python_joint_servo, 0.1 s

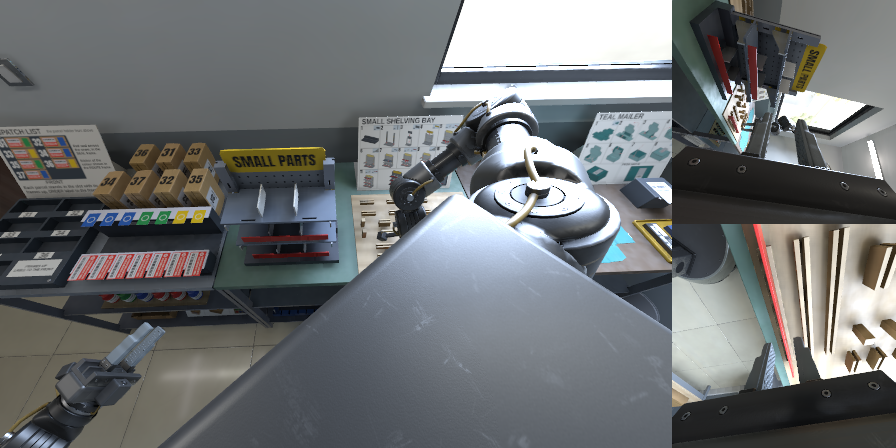R joints 66 67 -123 122 -62 -34 90, 201 -466 91, -18 -20 -96, 80 -60 -3, 26. L joints 0 46 -19 110 -38 29 123, 415 182 276, 29 -96 0, 0 0 100, 30. Torso joints 930. Base. Head -41 56. Camera 103 -48 794, 43 -37 -83, -65 -76 0
right.servo_j([1.145, 1.171, -2.140, 2.138, -1.086, -0.601, 1.574])
right.gripper.move(0.026)
left.servo_j([0.001, 0.809, -0.325, 1.916, -0.662, 0.509, 2.155])
left.gripper.move(0.030)
torso.move(0.930)
base.move(0.000, 0.000, 0.000)
head.move(-0.714, 0.974)

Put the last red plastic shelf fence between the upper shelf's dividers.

right.servo_j([1.104, 1.181, -2.124, 2.110, -1.039, -0.603, 1.554])
left.servo_j([0.001, 0.809, -0.325, 1.913, -0.662, 0.512, 2.153])
